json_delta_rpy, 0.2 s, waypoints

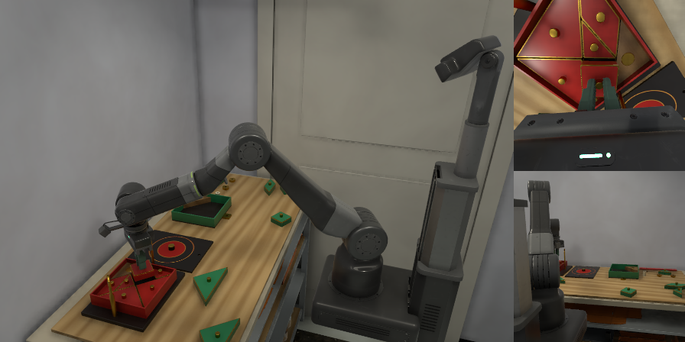R 677 212 97, 0 0 -100, 79 -62 0, 11. Base. Camera 19 1073 896, 29 -85 -43, -95 -32 0

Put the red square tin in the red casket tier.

{"arm": {"position": {"x": -0.8, "y": -0.5, "z": -6.0}, "grip": 0.00}, "base": {"forward": -0.1, "left": -0.2, "turn_left": 0.0}}
